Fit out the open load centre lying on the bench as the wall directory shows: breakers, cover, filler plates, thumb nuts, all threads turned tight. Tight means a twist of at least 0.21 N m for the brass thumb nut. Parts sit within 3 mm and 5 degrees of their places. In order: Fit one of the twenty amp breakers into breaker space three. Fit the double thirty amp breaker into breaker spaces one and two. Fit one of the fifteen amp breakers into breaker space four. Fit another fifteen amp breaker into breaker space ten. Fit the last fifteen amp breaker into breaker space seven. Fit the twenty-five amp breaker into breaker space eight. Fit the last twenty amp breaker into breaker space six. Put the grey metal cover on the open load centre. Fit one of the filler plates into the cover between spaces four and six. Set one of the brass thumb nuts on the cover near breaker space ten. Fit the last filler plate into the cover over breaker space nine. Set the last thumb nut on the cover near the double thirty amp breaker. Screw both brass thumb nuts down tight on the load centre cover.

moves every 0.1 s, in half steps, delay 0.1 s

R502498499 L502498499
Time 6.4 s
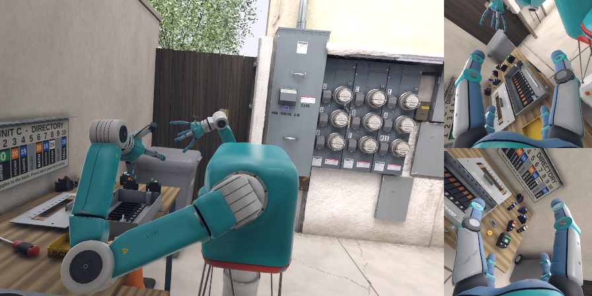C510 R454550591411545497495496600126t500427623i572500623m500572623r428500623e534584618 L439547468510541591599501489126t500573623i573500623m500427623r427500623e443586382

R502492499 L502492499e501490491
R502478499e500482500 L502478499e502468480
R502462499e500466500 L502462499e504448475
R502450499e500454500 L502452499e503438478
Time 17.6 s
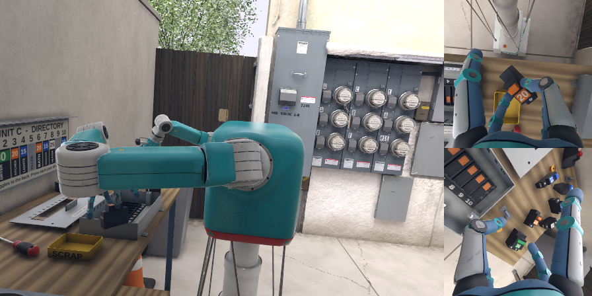C510 R416582583458590515496482598055t500466623i590500614m500534623r408500612e496555613 L426584455532595499569476432017t500514621i576500622m500483622r424500622e435539389

hold
hold
hold
hold
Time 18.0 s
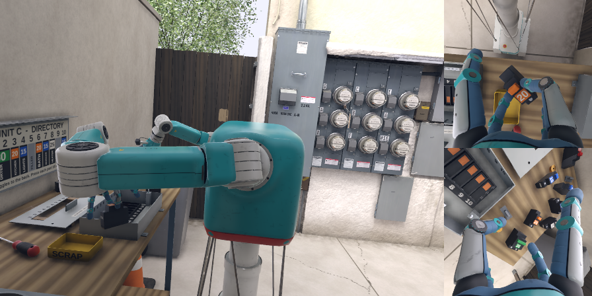C510 R416582583458590515496482598055t500466623i590500614m500534623r408500612e496555613 L426584455532595499569476432017t500514621i576500622m500483622r424500622e435539389

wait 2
B500500502
B499500507
Lm500542460 B499500514
B498500521
B498501526
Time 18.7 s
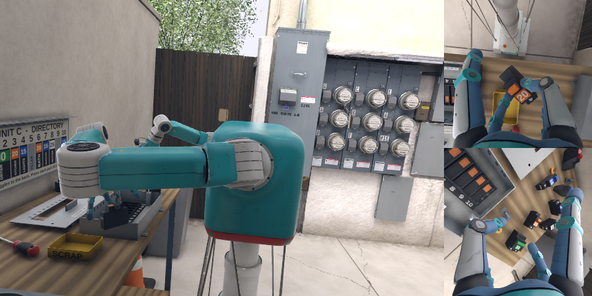C510 R414582581458590514494482598055t500466623i590500614m500534623r408500612e492555613 L427584453532595500571476434017t500514621i576500622m500483622r424500622e439539386

R502496499 B497502530
B497503535
B497504541
L501496497 B496505546
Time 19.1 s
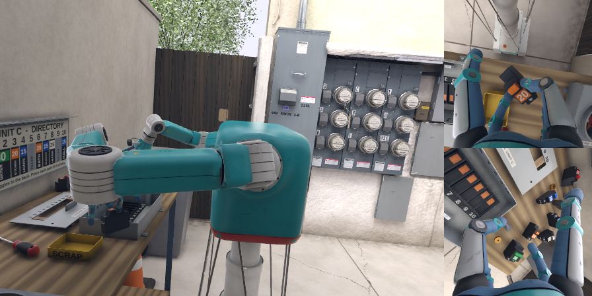C510 R405582570457590510485482597055t500466623i590500614m500534623r408500612e479555609 L431584445531595503577476440017t500514621i576500622m500483622r424500622e449539379

R499498498 B495507551
B495508558
Lt500474481m500542459 B495510563
B495511567
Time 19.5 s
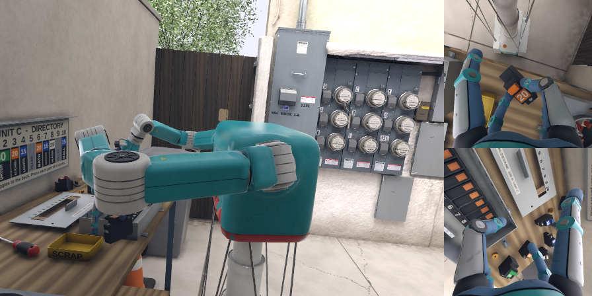C510 R395582553456590503471482594055t500466623i590500614m500534623r408500612e461555602 L438583432531595507584476452017t500514621i576500622m500483622r424500622e466539369

R500498500 B495513572
L502498499 B495515577
R499498498 B495517582
L502498500500498500500 B495519588
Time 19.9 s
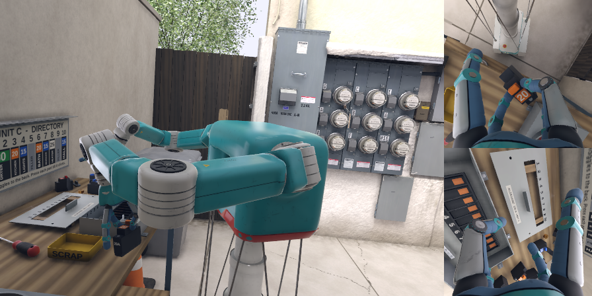C510 R385582529456590495454482587055t500466623i590500614m500534623r408500612e441555589 L449584418529595513592476468017t500514621i576500622m500483622r424500622e490539361

R500498498500498498500 L500496500 B496521593
B497524595
R500498498500500500500 L500498498 B497526594
B496528591
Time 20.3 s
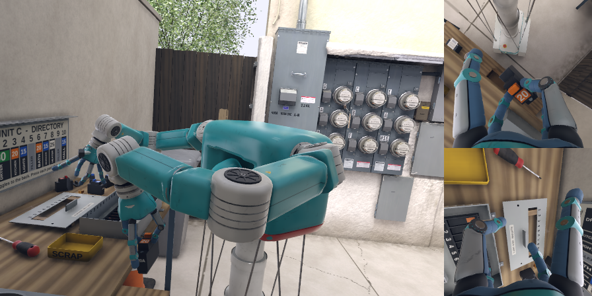C510 R378582498459590486436483575055t500466623i590500614m500534623r408500612e422555571 L465584404525595519597476489017t500514621i576500622m500483622r424500622e513539357

B496531590
B496534592
L501498496 B496536593
R501498498 B495538589
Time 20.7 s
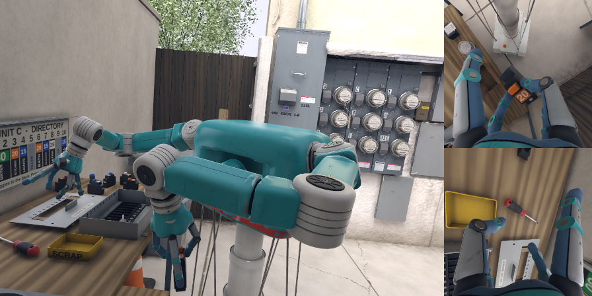C510 R379582456464590475418483554055t500466623i590500614m500534623r408500612e398555534 L489584390519595525596476517017t500514621i576500622m500483622r424500622e553539360

B495542586
B494545584
B494548583
B494550581
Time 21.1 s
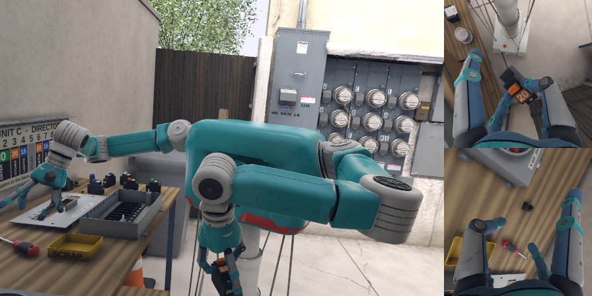C510 R389582420472590467407483531055t500466623i590500614m500534623r408500612e388555500 L512584384512595529588476541017t500514621i576500622m500483622r424500622e581539370

B494553578
B495557566
R499498501 B494559561
B493562558
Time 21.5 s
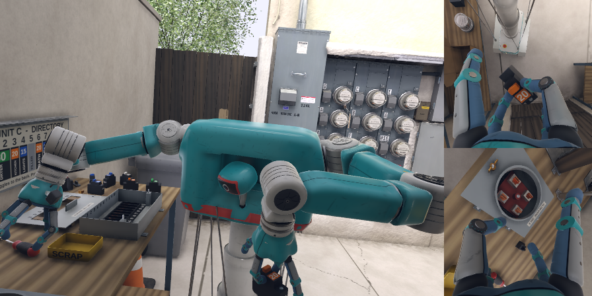C510 R408582385482590460402483506055t500466623i590500614m500534623r408500612e386555465 L536584382504595531574476562017t500514621i576500622m500483622r424500622e605539386

B493565560
Lt500474482m500542458 B492566572
B493569560
B494570544
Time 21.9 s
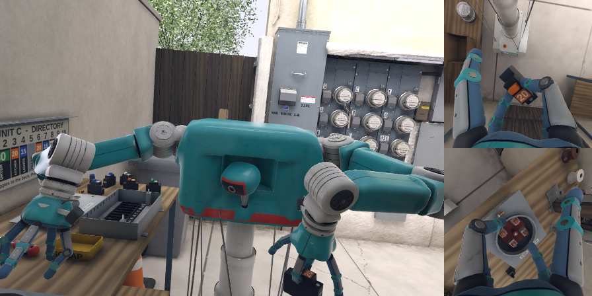C510 R426582366489590457402483489055t500466623i590500614m500534623r408500612e390555442 L552583385499595531563476574017t500514621i576500622m500483622r424500622e618539399

R492498507 B494572544
L497492506499502498500 B493573552
L505496504 B494574567
B498575566
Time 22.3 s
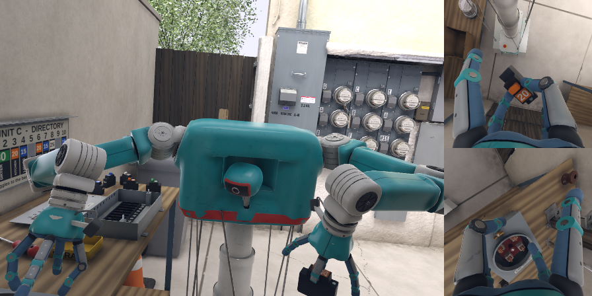C510 R437582358493590457404483479055t500466623i590500614m500534623r408500612e394555428 L561583389496595531555476580017t500515622i576500622m500484622r424500622e626539412

B501576559
B505577535
R498498501 B508579503
R491498505 L492494500 B507580491
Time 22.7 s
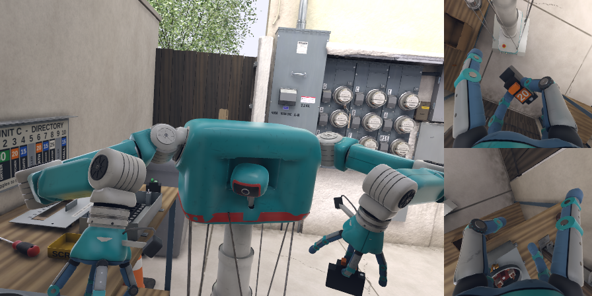C510 R462582341501590456409482462055t500466623i590500614m500534623r408500612e405555405 L578584395490595530540476589017t500515622i576500622m500484622r424500622e637539428

R494496508 B505581488
hold
B498579507
B491577512
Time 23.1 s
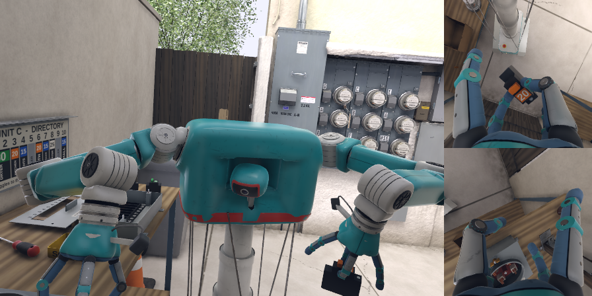C510 R453582347499590456407483467055t500466623i590500614m500534623r408500612e401555415 L572583393492595531545476586017t500515622i576500622m500484622r424500622e633539422

B484577501
B475576491
B465574482
B457573473
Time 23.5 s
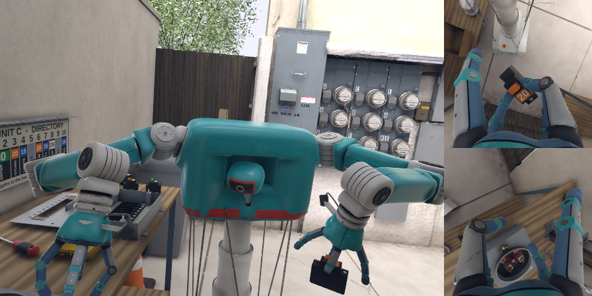C510 R442582364495590457405483475055t500466623i590500614m500534623r408500612e394555440 L564584401495595531551476582017t500515622i576500622m500484622r424500622e626539426

R500496504 L500496504 B451570465
R497496504 L497496504 B445568458
R497496502500502500500 B439565453
R499496503 B435562450
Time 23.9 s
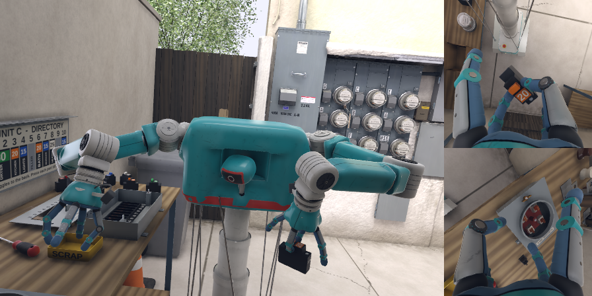C510 R420582407487590458402483492055t500466623i590500614m500534623r408500612e387555493 L547584421500595532565476572017t500515622i576500622m500484622r424500622e612539434

B434558447
L500498500 B433555445
R499500499 B433552443
B433549444
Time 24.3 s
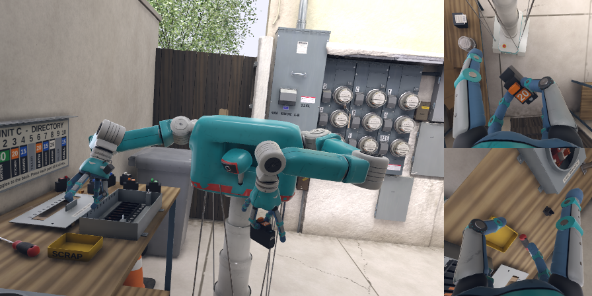C510 R405582464478590462403483515055t500466623i590500614m500534623r408500612e391555556 L532584450508595531580476555017t500515622i576500622m500484622r424500622e597539448

B434545449
B437541453
B441538458
B447535465
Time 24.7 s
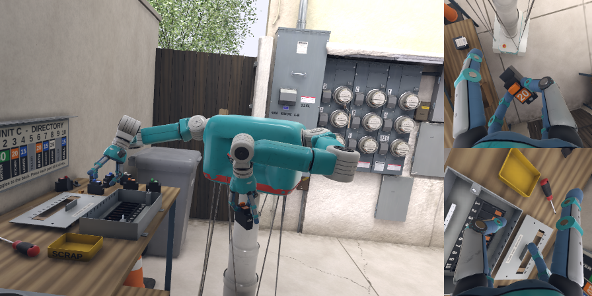C510 R401582518471590468408483535055t500466623i590500614m500534623r408500612e406555608 L522583477514595528590476538017t500515622i576500622m500484622r424500622e586539461

B454532473
B462530482
R498500495 B471528492
B481527502
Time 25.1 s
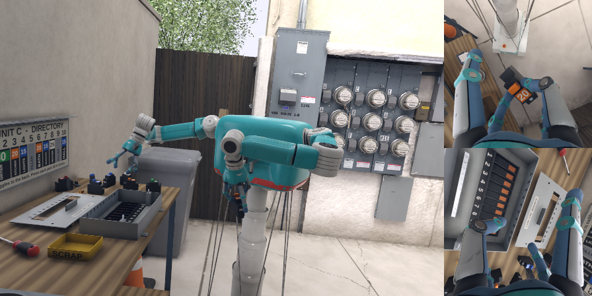C510 R405582551467590471413483547055t500466623i590500614m500534623r408500612e419555637 L520583496517595526594476526017t500515622i576500622m500484622r424500622e582539470

B491526512
B501526510
B512526486
R499500497500500500500 B521526449
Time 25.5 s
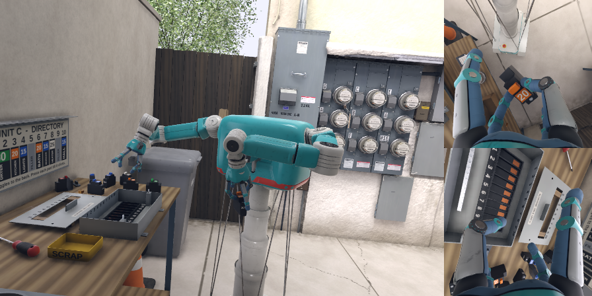C510 R407582547468590470412483544055t500466623i590500614m500534623r408500612e417555630 L524583495516595527593476529017t500515622i576500622m500484622r424500622e586539470

R493500506 B528524425
L496496505 B533521412
R499498502 B538517405
B541514399
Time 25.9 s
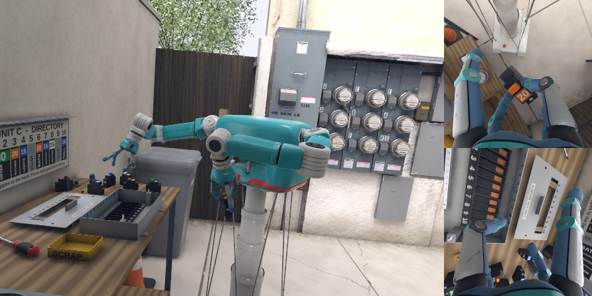C510 R395582557464590475419483555055t500466623i590500614m500534623r408500612e417555641 L503583490520595524596476516017t500515622i576500622m500484622r424500622e558539456

B542512398
L499496504 B540508404
B536505413
B531502422
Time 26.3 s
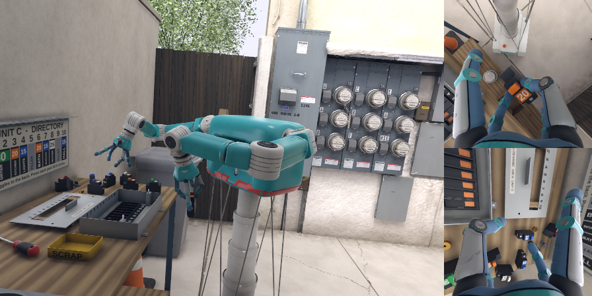C510 R382582577459590483432483571055t500466623i590500614m500534623r408500612e422555654 L473584488525595520597476495017t500515622i576500622m500484622r424500622e520539444

B525500437
B517498458
R502496498 L504496500
L508496500
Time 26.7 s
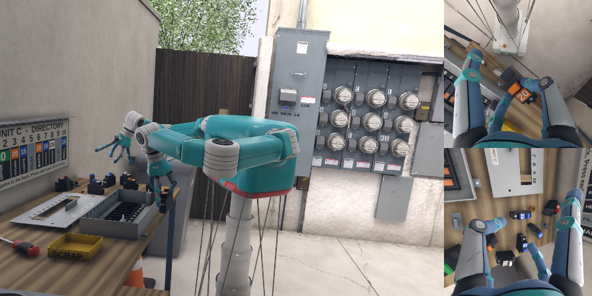C510 R377583594458590489443483580055t500466623i590500614m500534623r408500612e428555663 L455584492527595516595476481017t500515622i576500622m500484622r424500622e500539442

R506494500 L508494499
hold
hold
hold
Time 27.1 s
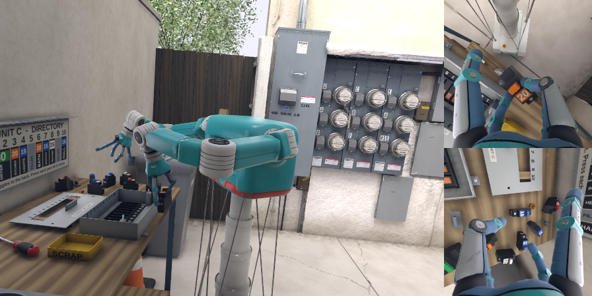C510 R378582593457590489443483581055t500466623i590500614m500534623r408500612e428555662 L456584492527595516595476481017t500515622i576500622m500484622r424500622e500539441

L504496502
hold
hold
L500494500 B500500500
